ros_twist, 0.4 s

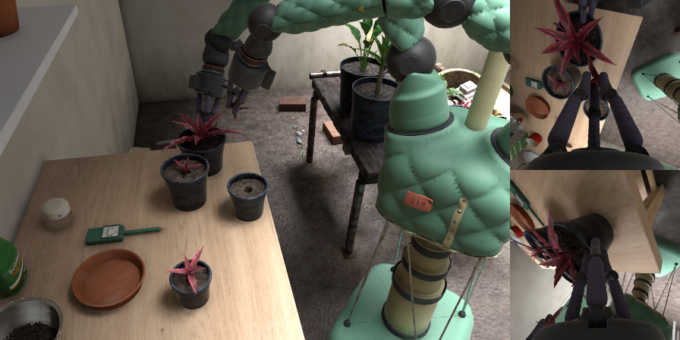R 311 -643 96, 54 16 -82, -61 -60 -52, 15. L 337 -503 219, 1 -38 -92, -99 10 -5, 16. Camera 1054 93 741, -63 -47 -61, -59 81 -1

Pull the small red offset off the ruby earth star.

right_twist: {linear: {x: 0.096, y: -0.105, z: 0.000}, angular: {x: -0.01, y: 0.00, z: -0.09}}
right_gripper: {position: 0.011}
left_twist: {linear: {x: 0.100, y: 0.113, z: -0.050}, angular: {x: -0.10, y: -0.03, z: -0.04}}
left_gripper: {position: 0.011}
